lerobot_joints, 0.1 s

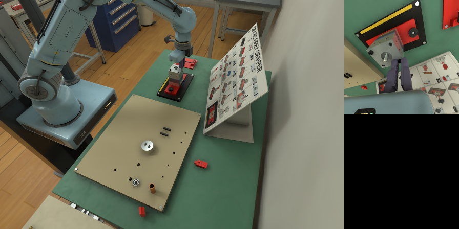R joints -32 38 15 91 -29 61 46, 471 374 93, 0 0 -100, 18 98 0, 7. Torso joints 522. Base. Camera 712 -303 602, -26 58 -77, 92 38 -2
{"j1.pos": -32.4, "j2.pos": 38.4, "j3.pos": 15.4, "j4.pos": 91.1, "j5.pos": -28.6, "j6.pos": 60.8, "j7.pos": 45.9, "grip.pos": 10, "t1.pos": 522.2, "forward.pos": 0.0, "left.pos": 0.0, "turn_left.pos": 0.0}

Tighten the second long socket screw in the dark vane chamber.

{"j1.pos": -36.4, "j2.pos": 37.6, "j3.pos": 8.9, "j4.pos": 90.9, "j5.pos": -23.4, "j6.pos": 60.6, "j7.pos": 66.5, "grip.pos": 0, "t1.pos": 522.4, "forward.pos": 0.0, "left.pos": -0.2, "turn_left.pos": 0.0}
